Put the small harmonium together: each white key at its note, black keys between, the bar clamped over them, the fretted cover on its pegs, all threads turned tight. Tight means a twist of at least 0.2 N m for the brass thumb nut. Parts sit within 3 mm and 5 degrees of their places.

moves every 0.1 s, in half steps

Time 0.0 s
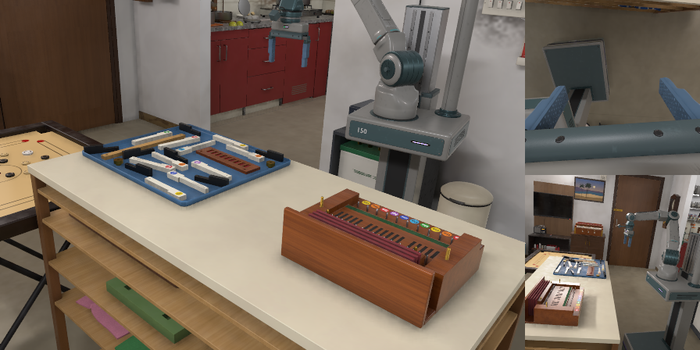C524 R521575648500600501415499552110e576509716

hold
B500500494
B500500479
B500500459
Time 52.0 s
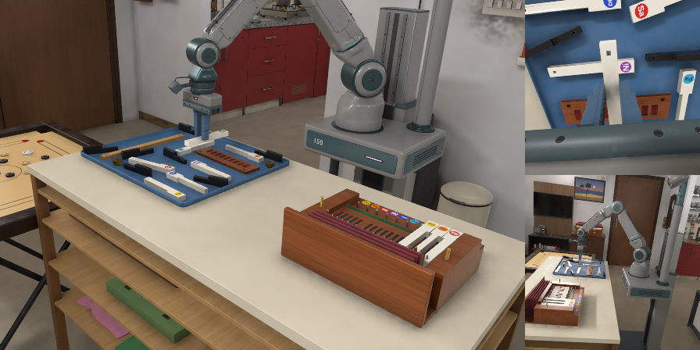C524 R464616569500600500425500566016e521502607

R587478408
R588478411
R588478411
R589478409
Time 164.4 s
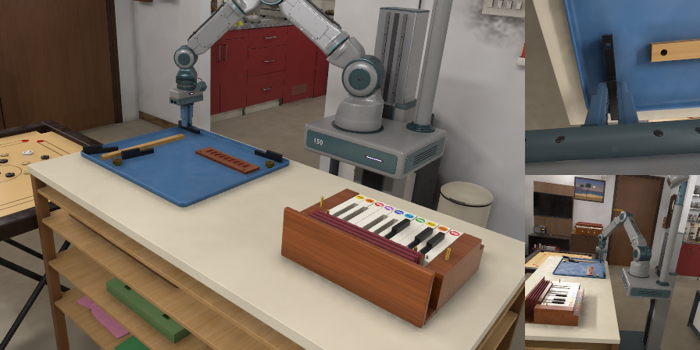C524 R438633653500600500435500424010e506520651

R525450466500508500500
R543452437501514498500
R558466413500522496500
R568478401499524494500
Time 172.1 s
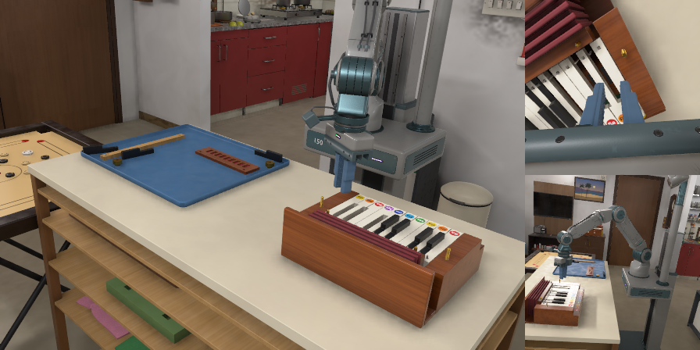C524 R545609483500600501466499594018e564510558

R400498582500558500500
R399500581500558500503
R399500581500560500500
R400500579500560500500
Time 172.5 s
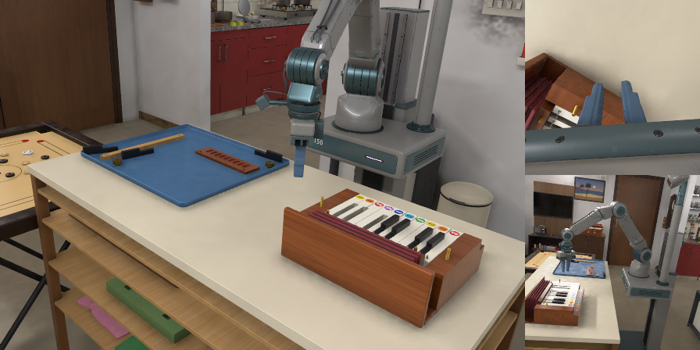C524 R523608501501600500510499599021e558504566

R400500579500558500500
R399502581500558500500
R400506582500558500500
R401510580500558500503
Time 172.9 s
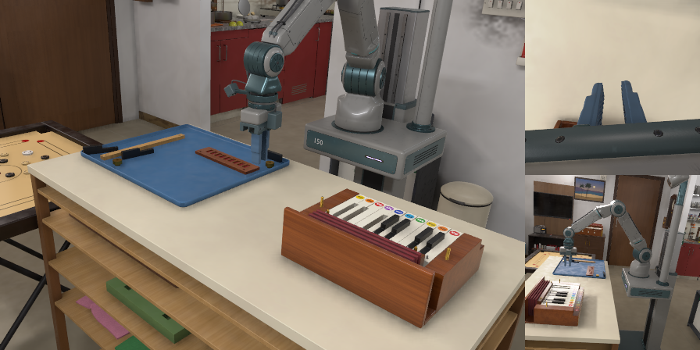C524 R501609518501600500552500586021e551502572

R400512579500558500500
R400514579502558501500
R401514580502558501500
R401514580499558502500
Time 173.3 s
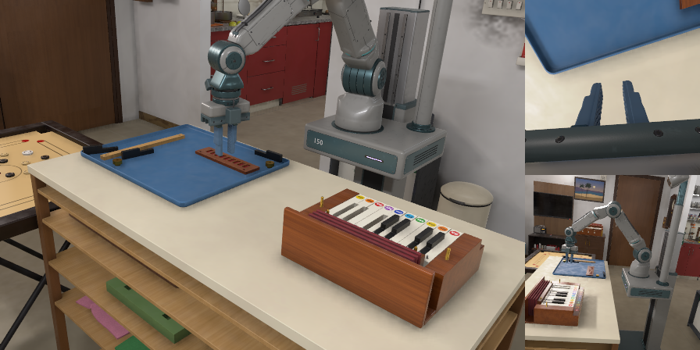C524 R479612535501600500584499555024e543505573

R400514579499558502500e445522513
R400514579500558500500
R401516580500558500500
R401516580500558500500
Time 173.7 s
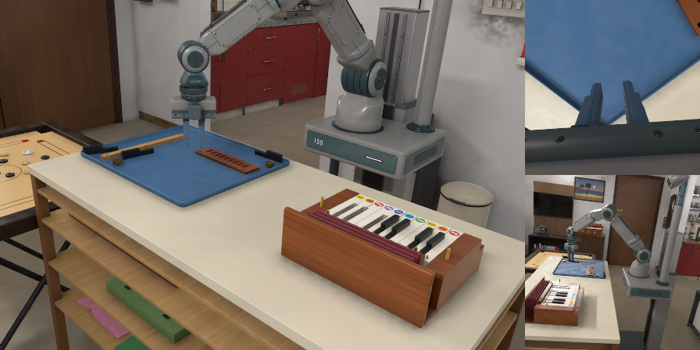C524 R457616552501600500599499514024e530511576

R400514579499558502500
R400514579499558502500
R401514580500558500500
R401516580502558501500
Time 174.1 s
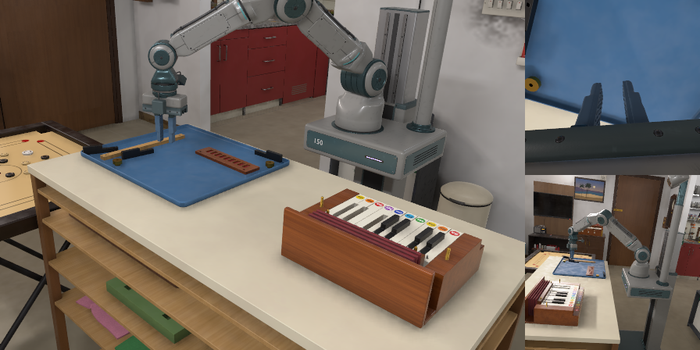C524 R435619569501600500595499469024e516521579

R401516577501558503500
R403514577499556502500
R406514576499554502500
R422514562499546502500
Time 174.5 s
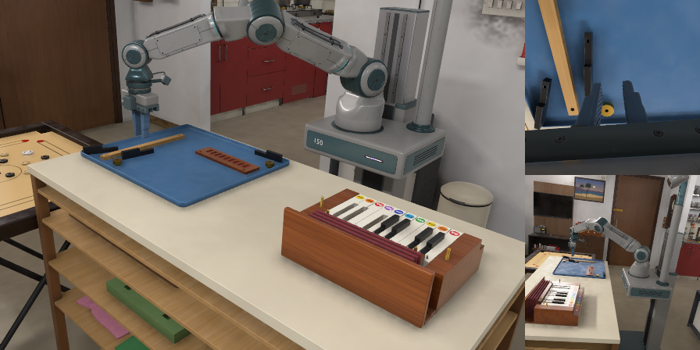C524 R414622586500600500574500433024e500537586

R446508542499532502500
R472504523500518500500
R489502510
hold
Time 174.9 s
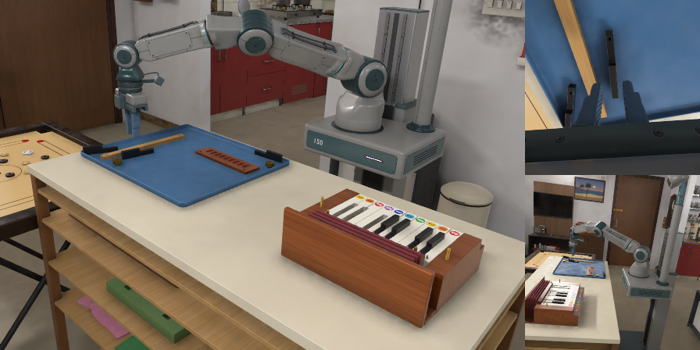C524 R409623590501600500566499425024e494545592

R501498498501500503500
hold
hold
hold
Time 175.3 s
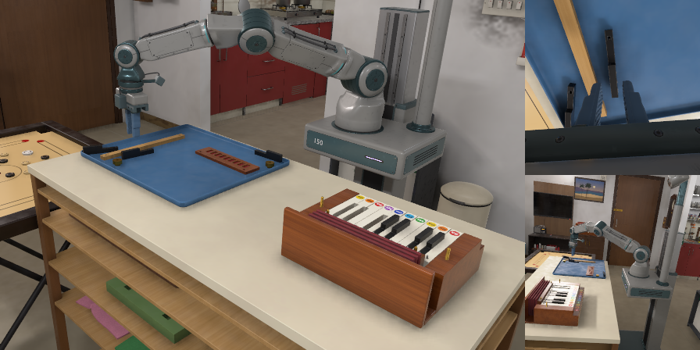C524 R409623590500600500566500425024e495544591

R500516500500500500497
R500534500
R498552499500498500500
R499556497
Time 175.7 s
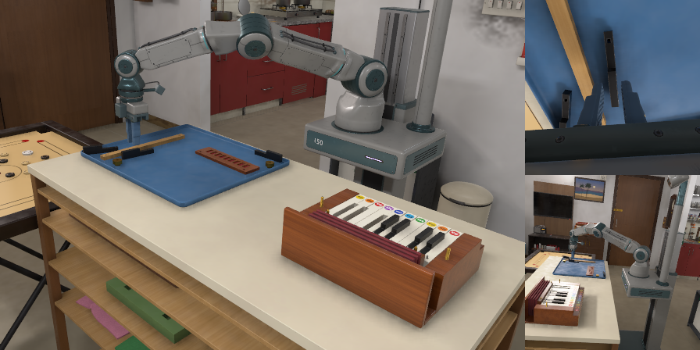C524 R409631590500600500566500425021e494548591

R501542498
R501524498
R500510500
hold
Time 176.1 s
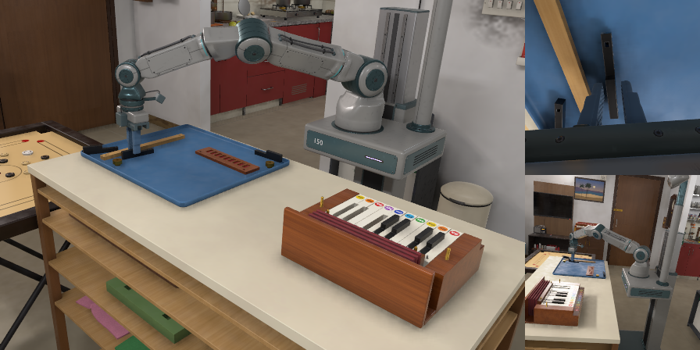C524 R409636590500600500567500425021e493551591

hold
hold
R500498500500500500479
hold
hold
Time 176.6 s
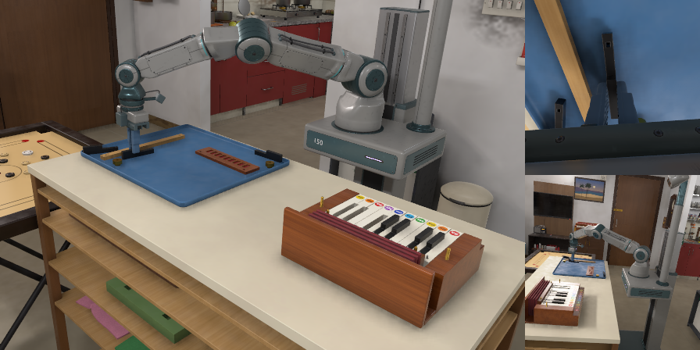C524 R409636590500600500567500425010e493551591

hold
R500494500
R500480500
R512464491500492500500
R535448474501480498500
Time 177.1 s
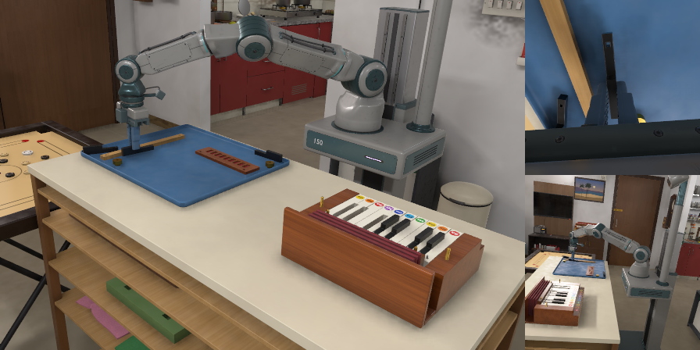C524 R409632589500600500568500427010e494547590

R562448453503464499500
R584460436504450500500
R597472426504442500500
R602474422504438500500
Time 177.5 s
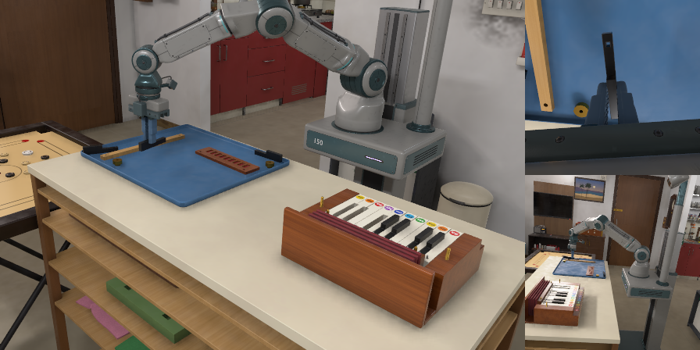C524 R426623576498600502589502455010e508530581

R602474422506438501500
R601474424506440501500
R600474421504440500500
R599474423503438502500
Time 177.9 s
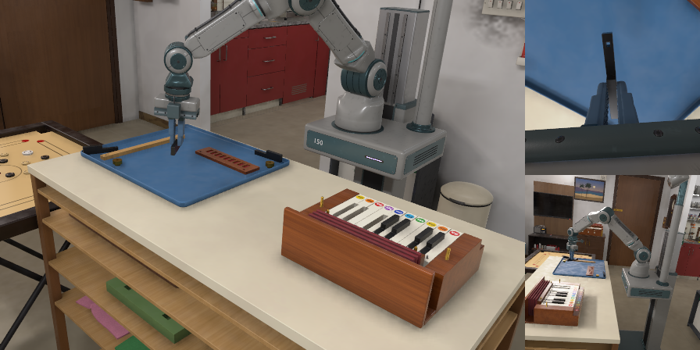C524 R448618559495600504600505500010e526515575

R600474421502438504500
R600474421502440504500
R599474420503440502500
R599474420502440501500
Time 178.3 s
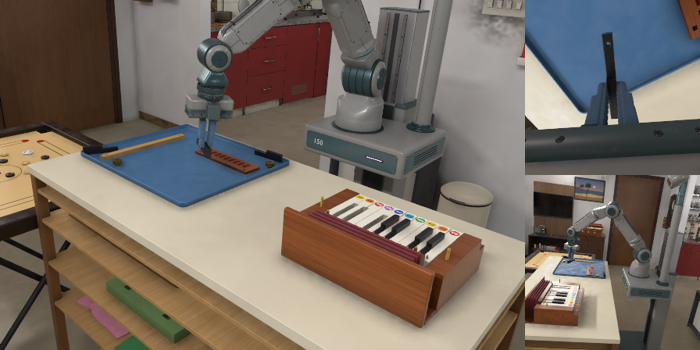C524 R470612542491600502589507545010e541505574

R599474420501440503500
R599474420500438504500
R601476419500438504500
R601480419500438504500
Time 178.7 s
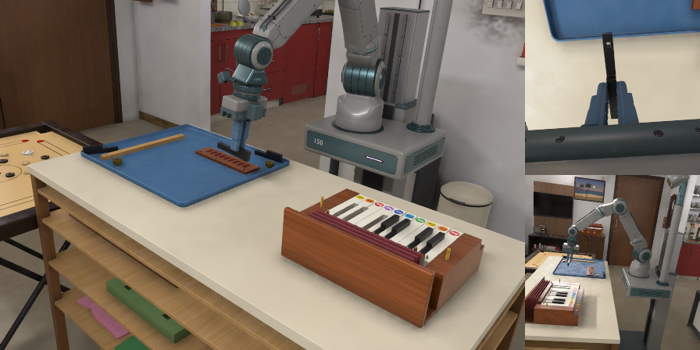C524 R492606525488599497559510580010e553499576

R601486419498438503500
R602490417499438502500
R602496417498438503500
R603498416498438503500
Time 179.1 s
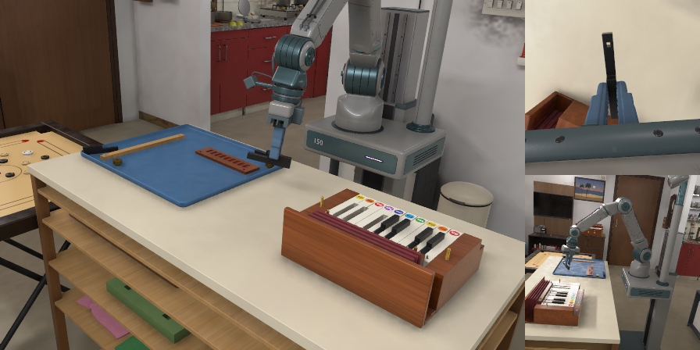C524 R512604510488599491521511597010e561497576

R605500417496438502500
R605500417496438502500
R604500418496438502500
R605498417494438501500
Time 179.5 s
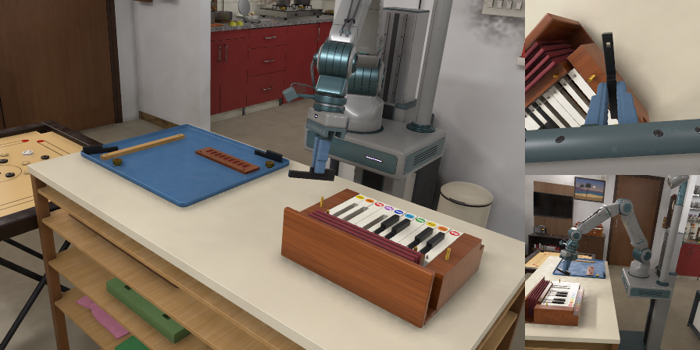C524 R538604489492598483469514594010e565499571

R604500418496438500500
R606500420496438500500
R591514432496446500500
R563534452497462501500
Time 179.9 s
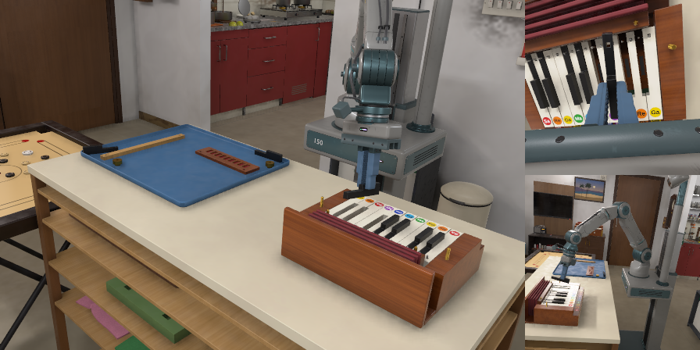C524 R560605473501598479431516570010e566505563

R533542473498480499500
R512536491498492499500
R500520500
R499508502
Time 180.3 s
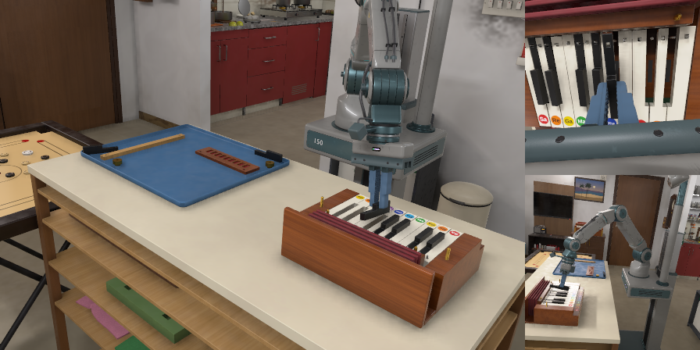C524 R564612469503597478424517563010e566510558

hold
R499500502
hold
hold
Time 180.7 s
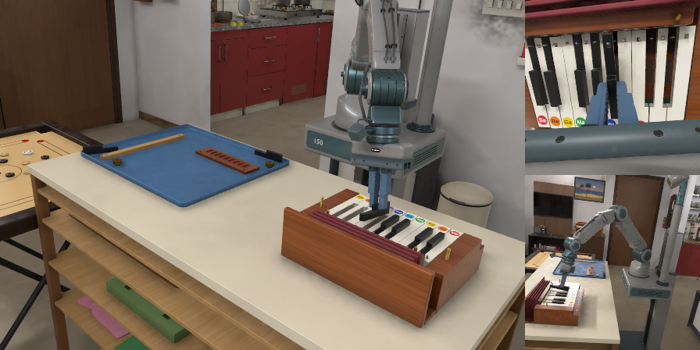C524 R564613470503597478425517563010e566510558

R500500500
R498504499
R497508498
R497510498
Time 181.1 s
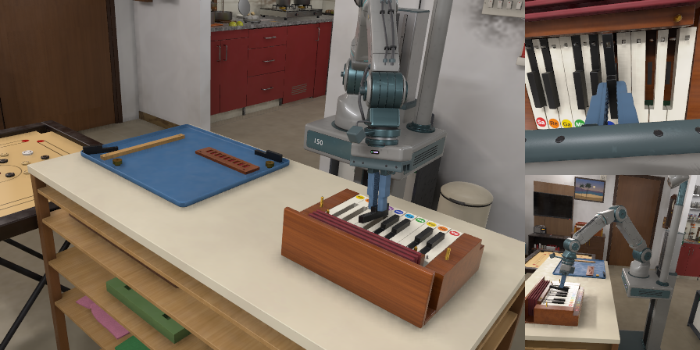C524 R564614469503597478425517563010e566510558

R500508500
R499504502
R498502503503500499500
R498504503506502501500
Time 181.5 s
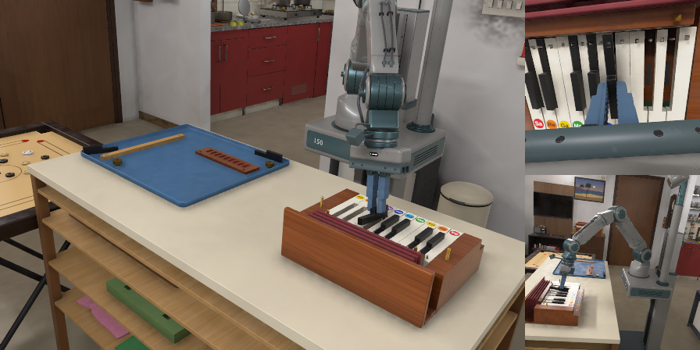C524 R564615470503598479425516564010e565511557

R499506502510502504500
R501508498513500506500
R501508498516500508500
R502506497516502508500
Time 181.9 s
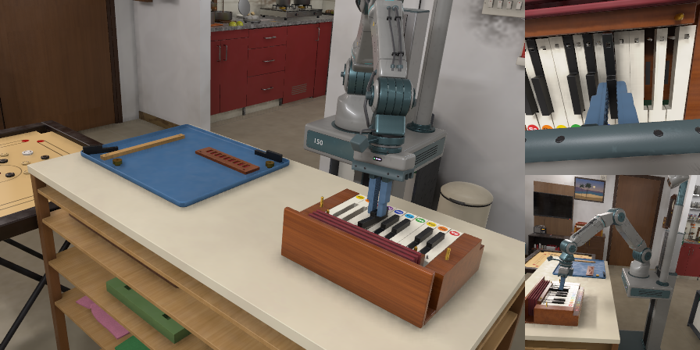C524 R564616469499599489425506566010e568514554

R504508498516502505500
R502510497515500502500
R499510497511500497500
R500510500508500495500
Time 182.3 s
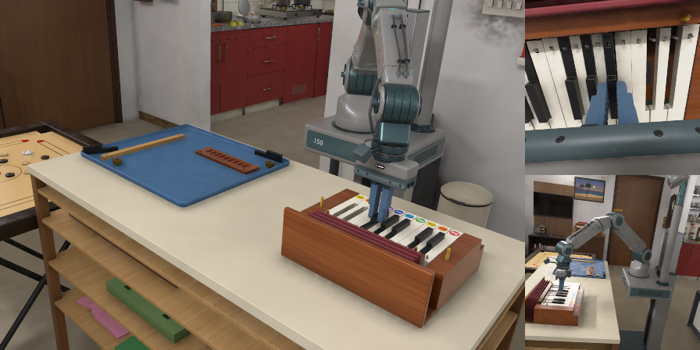C524 R564618469498600499425499567010e569520549

R500508500505500496500
R500508500504500498500
hold
hold
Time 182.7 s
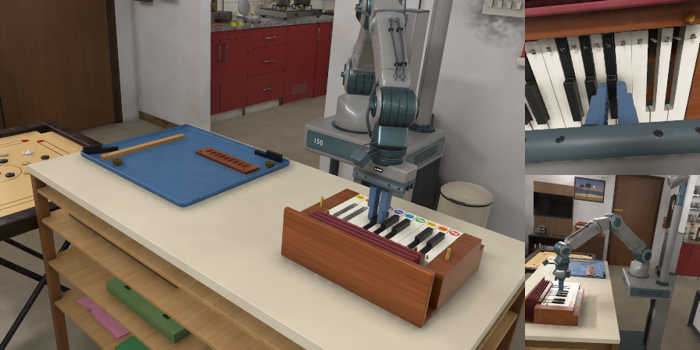C524 R564619469500600502425499566010e568522547

R500504500500500500510
R500504500500500500504
R500498500
R500486500
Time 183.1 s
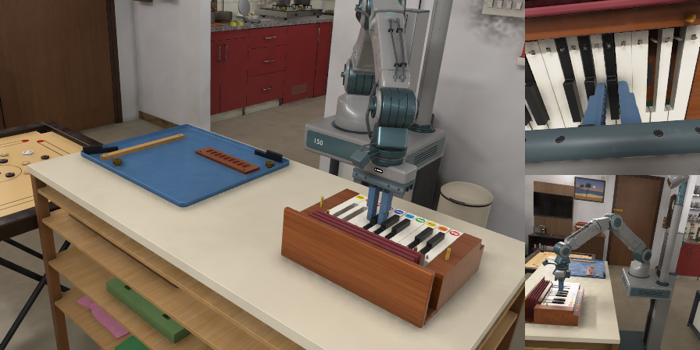C524 R564619469500600502425499566014e568522547

R498470503498502499500
R493450515500506500500
R485442536501512498503
R473460570501522498500
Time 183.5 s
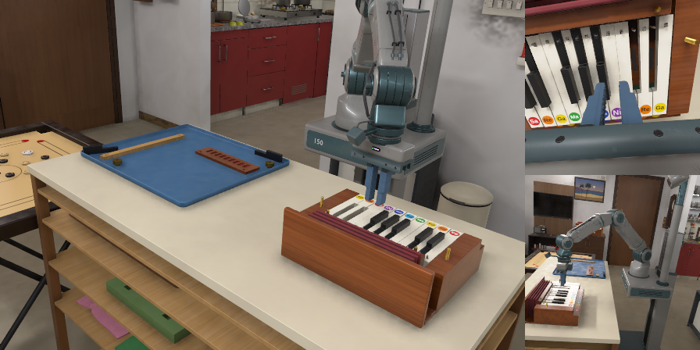C524 R562609474501600502430500571017e568516552

R458486603501532498503
R454498617502536497500
R454500617502538497503
R455500615504538498500
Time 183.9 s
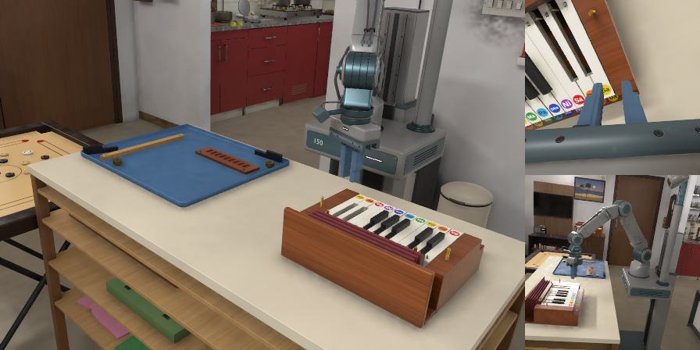C524 R552609499503600502452500588021e565502568

R455500615504538498500
R455502615502538497500
R455506615502536497500
R453512614502536497500
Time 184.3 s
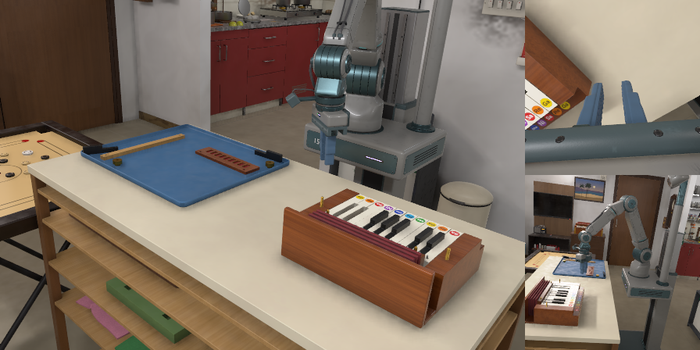C524 R542609524506600502478499598021e564493582

R454516613502536497500
R454518613502536497500
R456518614500536496500
R456520614500538496500
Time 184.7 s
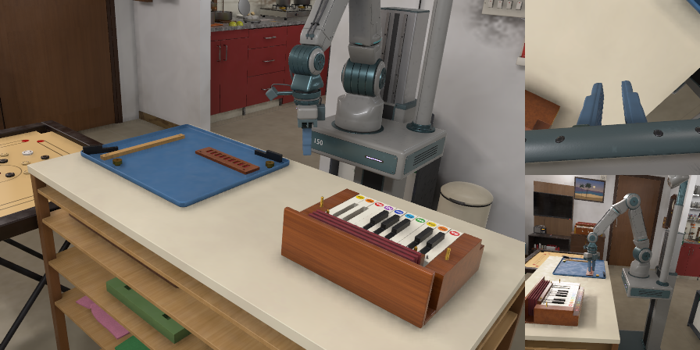C524 R532613549509600500506499600021e561489593

R454520613502538497500
R454520613501536498500
R454520613501536498500
R456522614499536497500
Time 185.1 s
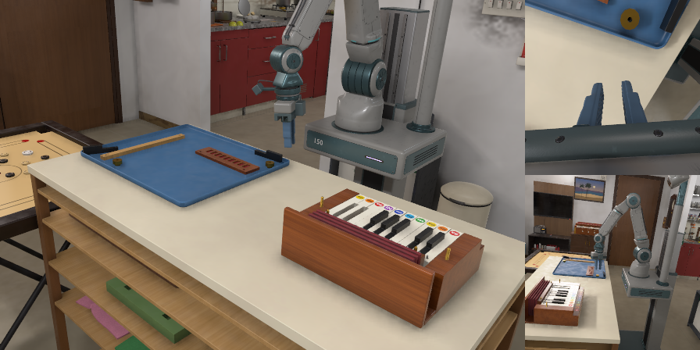C524 R522618573511599497533499594021e558487601

R455522611499536497500
R456520609501534498500
R462518601501532498500
R471514574501524498500
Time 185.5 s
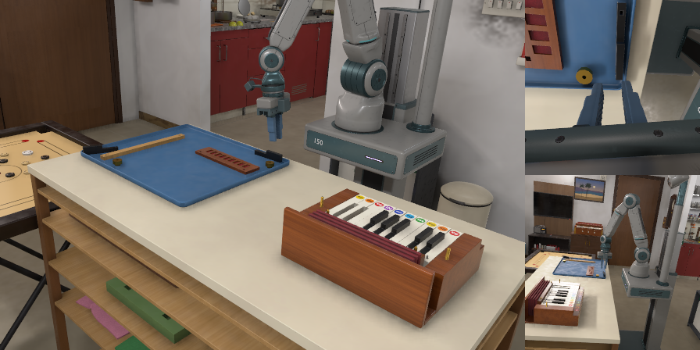C524 R514622593512599494554499584021e551488607

R482508545501514498500
R491504518500506500500
hold
R500500500
hold
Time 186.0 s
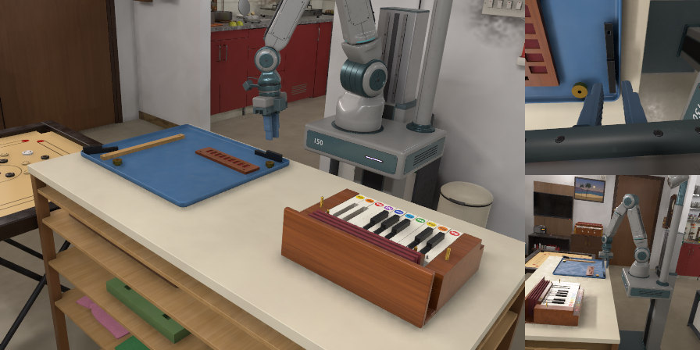C524 R511623599512599493559499581021e548488608

R500502500
R500516500498502499500
R500534500498504499500
R497550501498504499500
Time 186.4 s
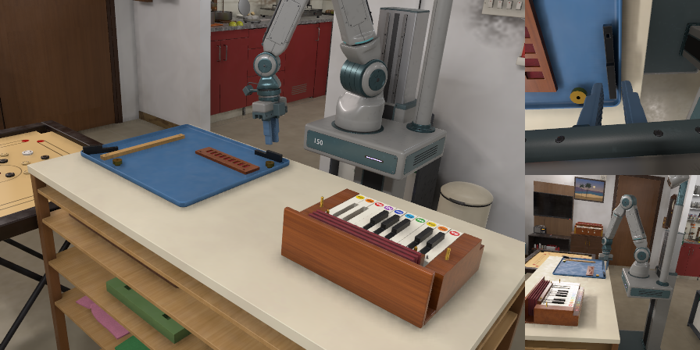C524 R511628599513599492560499580021e544490606

R498554499498502499500
R500540500498502499500
R502522501
R502508501
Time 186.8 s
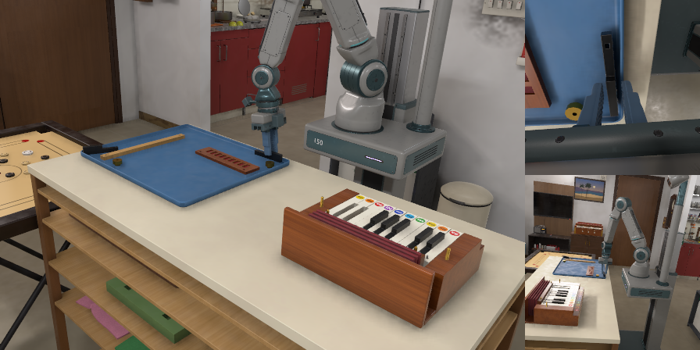C524 R511635599513599491561499579021e534495605

R500502500
hold
hold
R500500500500500500479
hold
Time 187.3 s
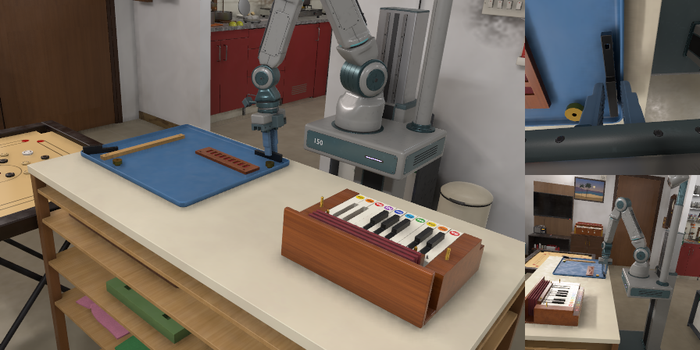C524 R511636599513599491561499579010e534495605

hold
hold
R500496500
R500486500
R501472494499498502500
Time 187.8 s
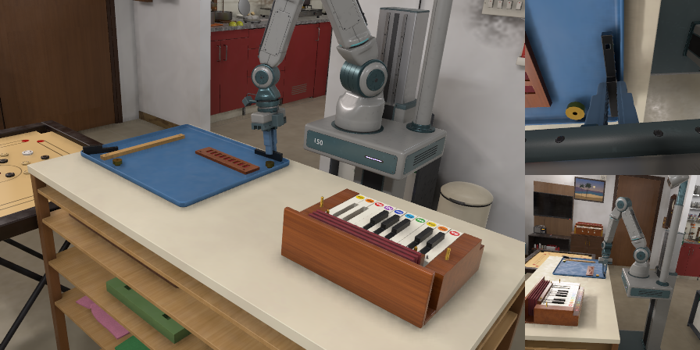C524 R511634599513599491561499579010e535494605

R509454475499492502500
R519444450499482502500
R529450419500472504500
R535460397499464506500
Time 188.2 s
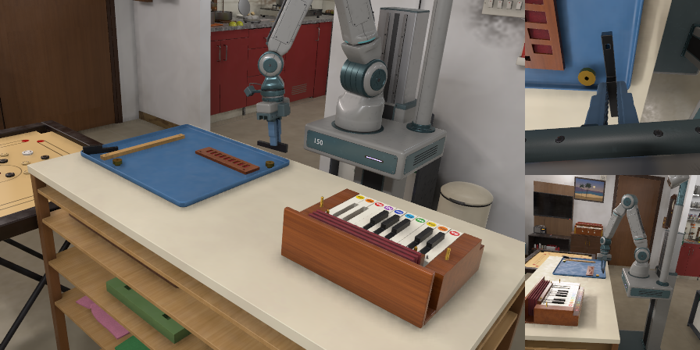C524 R515624589512599492551501586010e549488605

R539464388497460505500
R539464388495460504500
R539464388495460504500
R540464386495460504500
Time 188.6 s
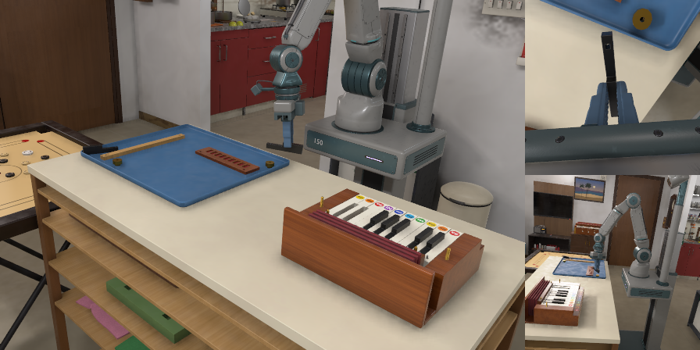C524 R523616564510599493523505597010e558487602

R540464386495460504500
R539464388495460504500
R539466388495460504500
R540470386495460504500
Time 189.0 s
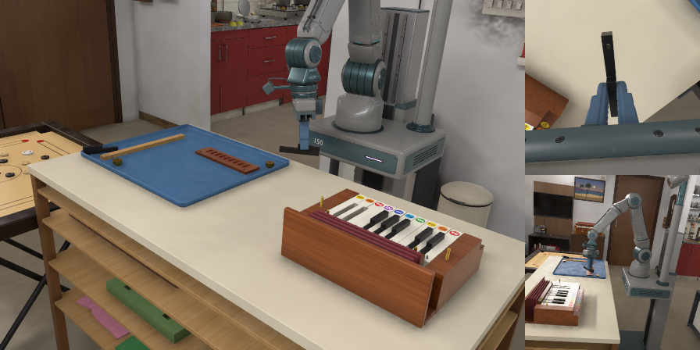C524 R532608540509599493492508599010e562488596

R541474384493460503500
R542482385494458501500
R541490384494458501500
R542494382492458502500
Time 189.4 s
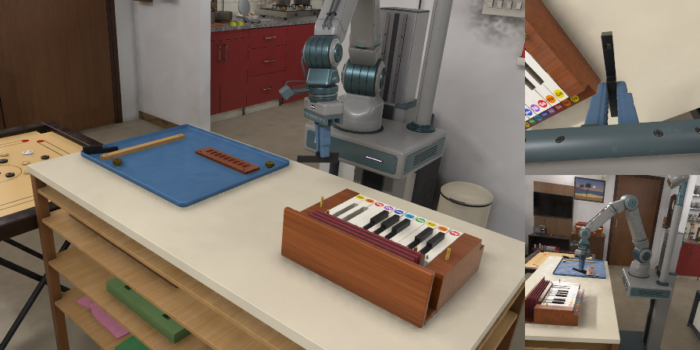C524 R541604515510599492462511592010e561492585

R542498382492458502500
R541500384493458500500
R541502384493460500500
R538506392493462500500
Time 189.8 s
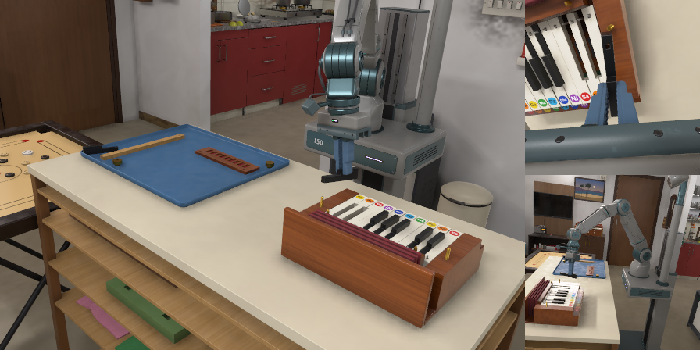C524 R549604492512599491438514577010e560501570

R529526422494472501500
R517542454496484500500
R507538481
R500526496498498499500
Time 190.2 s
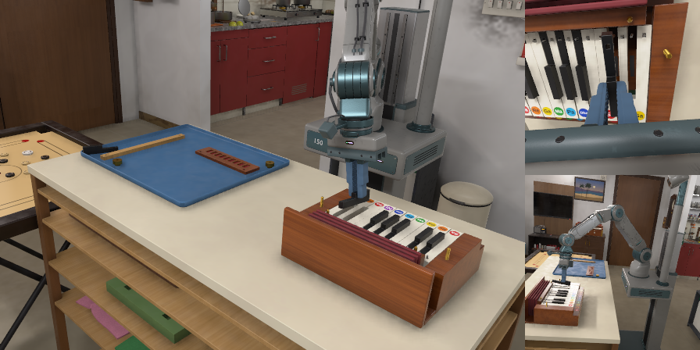C524 R555611477513599490425517564010e559510560

R500512500
hold
hold
hold
R500502500
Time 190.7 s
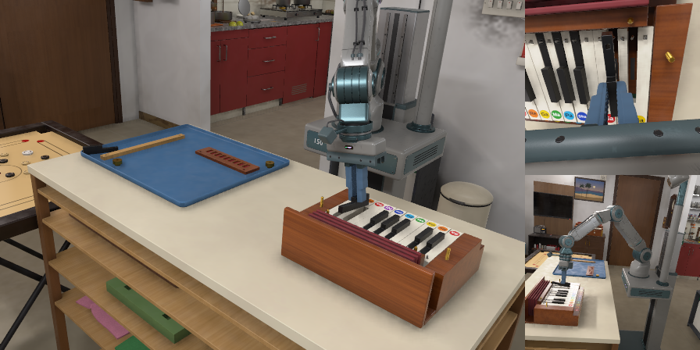C524 R555613477514598490425517564010e558511559

R500508500
R500510500
R500508500
R499506502
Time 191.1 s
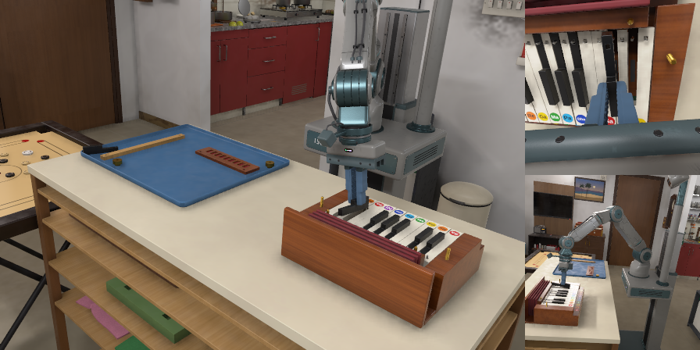C524 R555614477514598490425517564010e558511559

R498504503
R498504503503500502500
R499504502508500502500
R500506500511502505500
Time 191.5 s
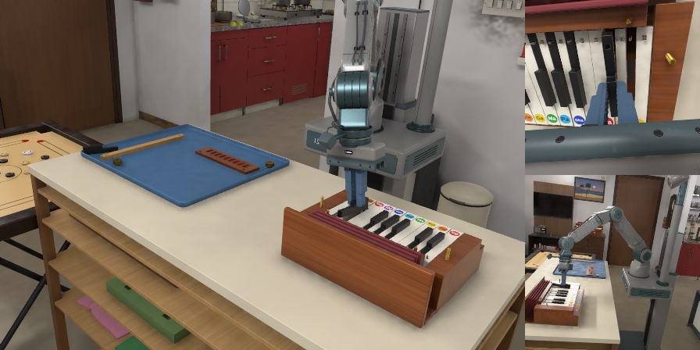C524 R555615478513599492425515564010e559512557

R499504497515502507500
R502506497516502508500
R502508497517502506500
R504508498514500504500
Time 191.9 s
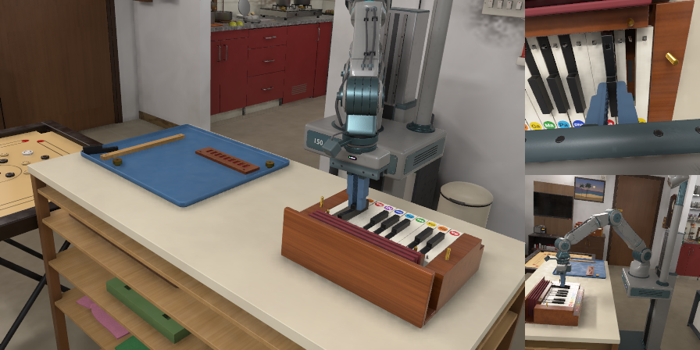C524 R555617477508600504425503567010e562517552

R501508498512500500500
R500510500509500496500
R500512500506500494500
R500510500505500496500
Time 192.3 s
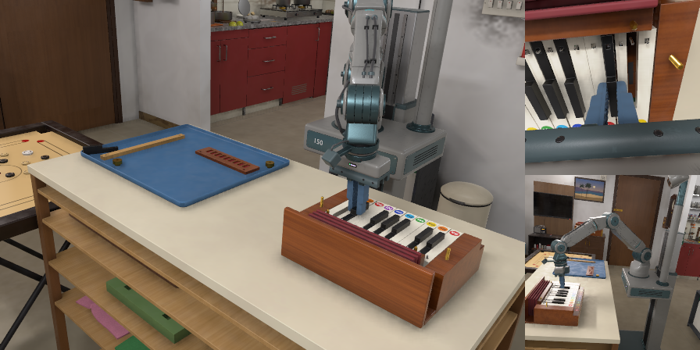C524 R555619477509599511425500567010e561522549

R500504500
hold
R500502500
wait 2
R500502500500500500510
